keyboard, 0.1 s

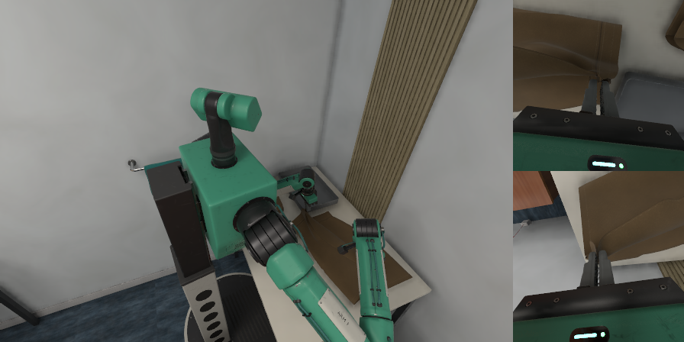R 402 851 524, 29 96 4, -35 7 93, 3. L 241 942 890, 13 99 5, -36 0 93, 7. Base. Camera 1080, -2 62 79, 100 2 0

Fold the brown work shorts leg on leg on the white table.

R> d8 f8 w3 j1 x3 L> d4 f5 w2 j1 x1
